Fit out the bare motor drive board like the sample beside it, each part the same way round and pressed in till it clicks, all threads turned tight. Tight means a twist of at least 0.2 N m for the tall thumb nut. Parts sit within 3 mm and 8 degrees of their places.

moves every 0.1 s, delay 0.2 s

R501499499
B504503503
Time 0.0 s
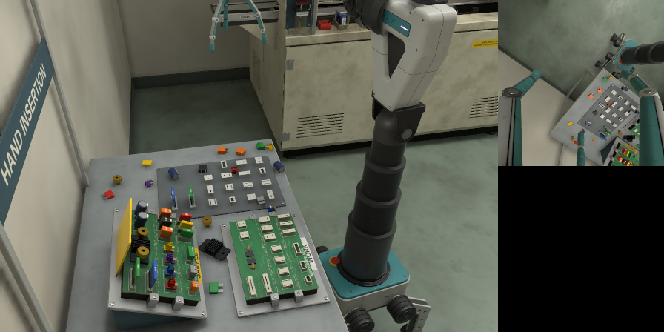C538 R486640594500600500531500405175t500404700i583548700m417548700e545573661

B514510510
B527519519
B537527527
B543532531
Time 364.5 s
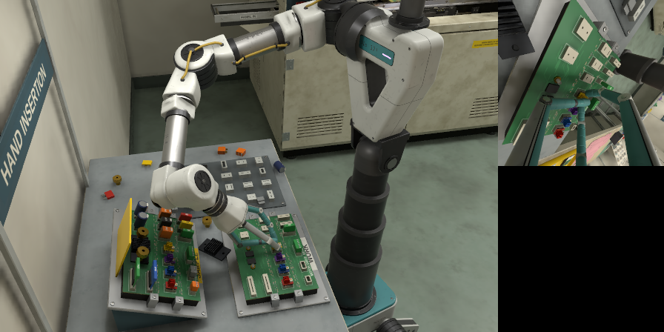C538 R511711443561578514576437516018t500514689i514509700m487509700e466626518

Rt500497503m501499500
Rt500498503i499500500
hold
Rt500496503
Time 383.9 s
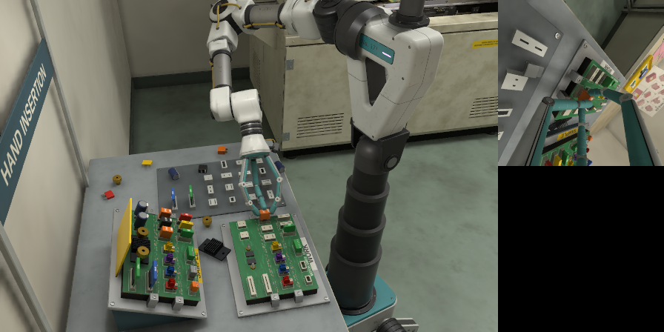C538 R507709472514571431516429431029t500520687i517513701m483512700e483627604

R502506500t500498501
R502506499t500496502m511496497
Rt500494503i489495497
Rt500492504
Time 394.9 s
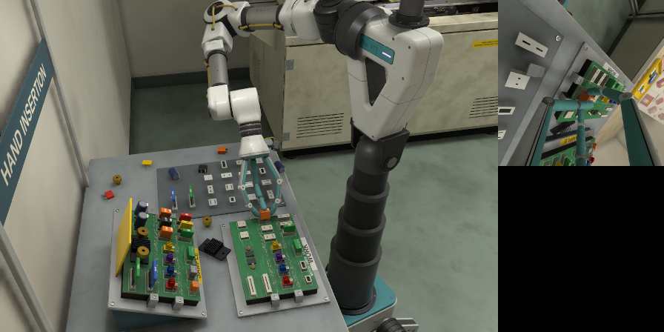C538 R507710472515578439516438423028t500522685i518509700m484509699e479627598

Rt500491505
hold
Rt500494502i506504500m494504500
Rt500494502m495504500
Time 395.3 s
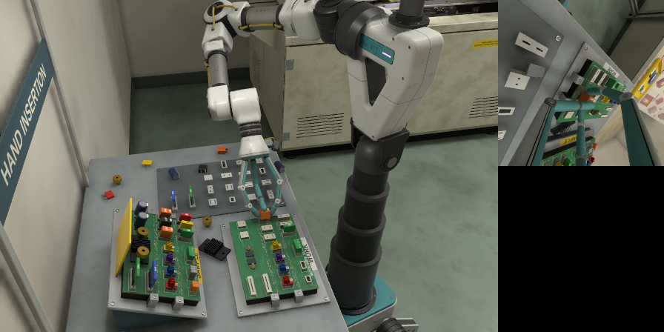C538 R507710472515578439516437424029t500524685i518509700m484509699e479627598

Rt500493503i506505500
Rt500490506i503502500m496503500
Rt500490506i499499500m498501500
Rm499500500
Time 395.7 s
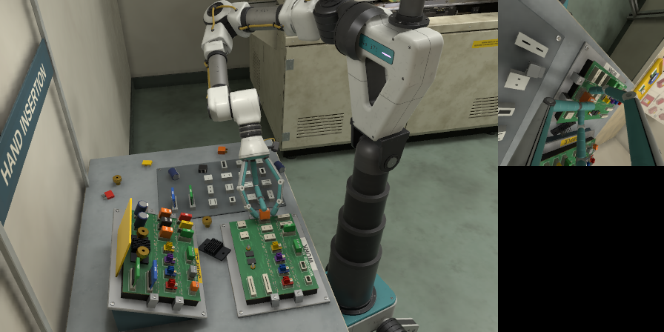C538 R507711472515578439516438423038t500525683i523513700m479512699e479627598

Rt500490506i498498500m501499500
hold
hold
Rt500490506
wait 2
R502505499t500485510
R502506499t500484511
R502507499t500482511
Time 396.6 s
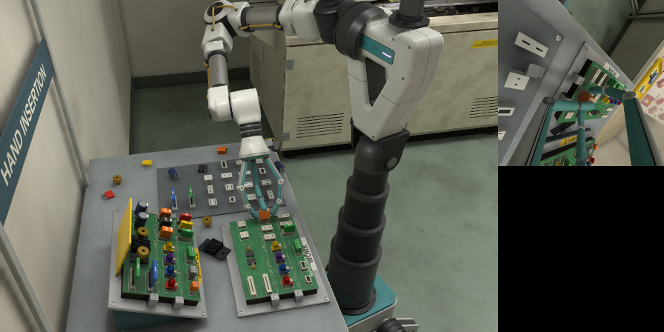C538 R507710472515578439516438423036t500523683i522512700m478513698e479627598

R502509498t500480511
Rt500478512
Rt500476512
hold
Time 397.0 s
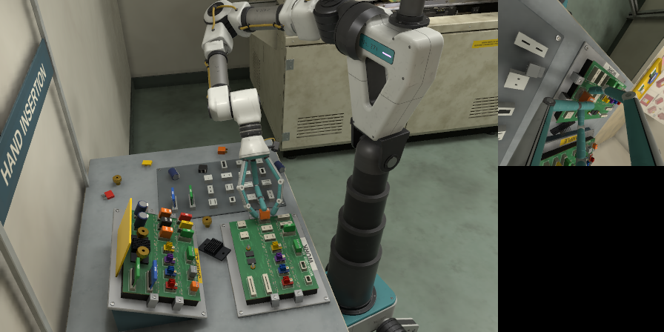C538 R507710472515578439516437424036t500523684i522512700m478513698e479627598

hold
R502506499t500477512
R502504499
R502503499t500478512
hold
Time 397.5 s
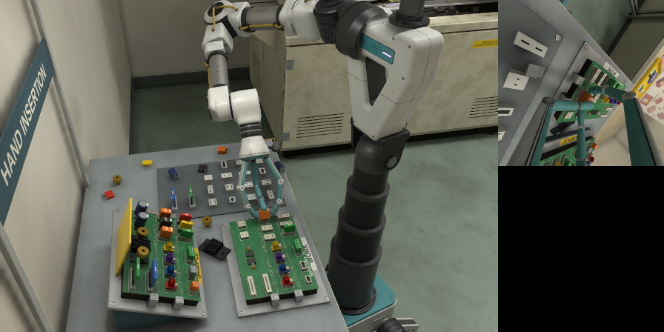C538 R507710472514578439516437424036t500522683i522512700m478513698e479628598

Rt500481511
Rt500483510
Rt500484510
Rt500486510
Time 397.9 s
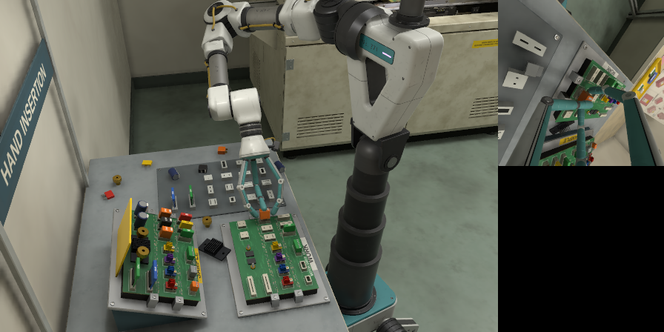C538 R507710471515578439516437424034t500520684i522512700m478513698e479627598

Rt500487509
Rt500487509
Rt500485510
Rt500483510
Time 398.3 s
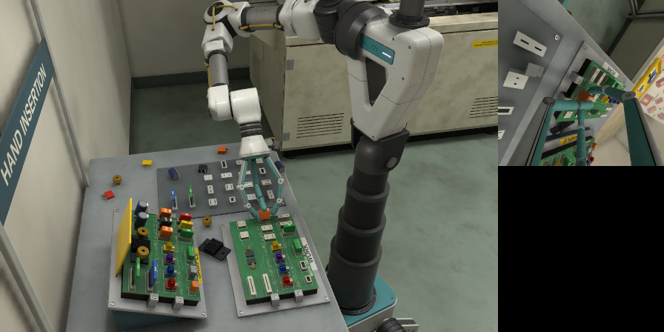C538 R507710472515578439516437424035t500522685i522512700m478513698e479627598

Rt500481511
Rt500478511
Rt500476512
hold
Rt500490506
R502503499
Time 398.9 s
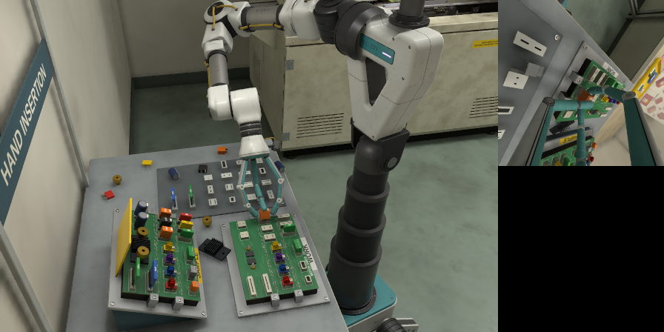C538 R507709472515578439516437424035t500521686i522512700m478513698e479627598

R502499499
R502497499t500490506
Rt500490506
hold
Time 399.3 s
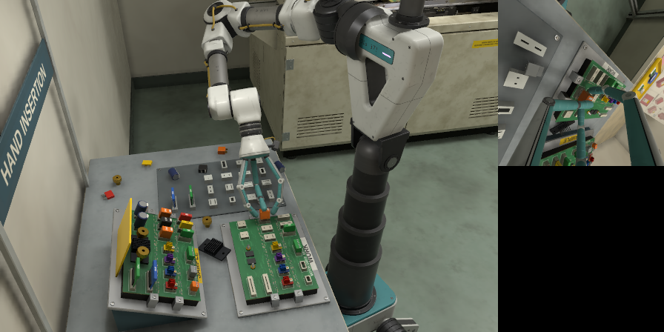C538 R507709472515578439516438423034t500520686i522512700m478513698e479627598

Rt500492504
Rt500493503
Rt500494502
Rt500498501i493497500m504497501
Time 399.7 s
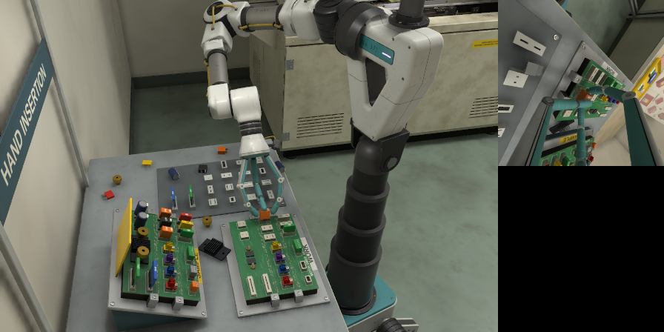C538 R507709471515578440516438423033t500518688i522512700m478513698e479627598

Rt500499501
Rt500501501m505497501
Ri494498499m504498500
Rt500501501i492497498m505498500
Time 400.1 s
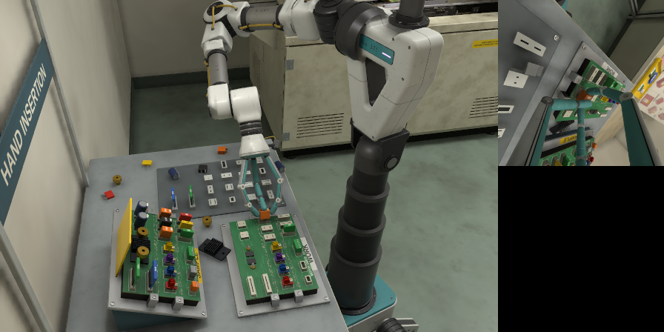C538 R507709472515578440516438423028t500519687i518510700m481510699e479627598

Ri490496497m507497499
Rt500499501i489496497m508496498
Rt500498500m510496497
Rt500497500m511496497
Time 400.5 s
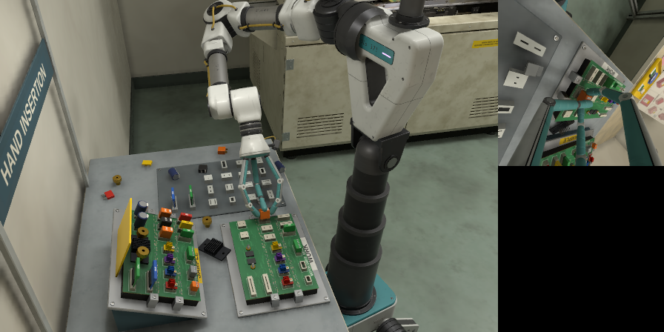C538 R507709472515578440516438423028t500520687i517509700m482510700e479627598

hold
hold
R501498499
R501495499
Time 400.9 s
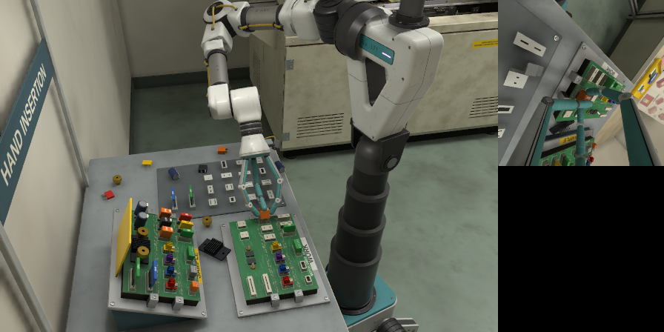C538 R507709472515578440516438423026t500519687i517508700m482509700e479627598

R501492499
R501491499t500502500i497501499m504501499
Rt500502500i495502499m506502498
Ri494503499m508503498
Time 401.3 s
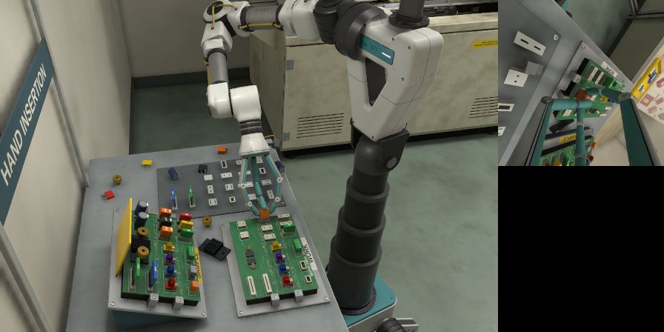C538 R507708472515579440516438423024t500518687i517508700m483508700e479627598

Ri491502498m510503497
Ri489500497m511501497
Rt500498500i488499497m512499497
hold
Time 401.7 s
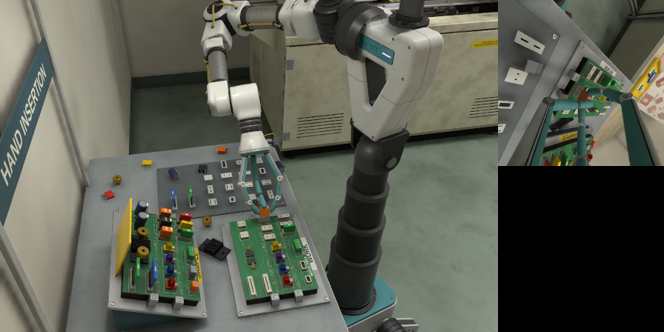C538 R507707472515579440516438423029t500520687i518511700m483512700e479626598

hold
hold
hold
hold
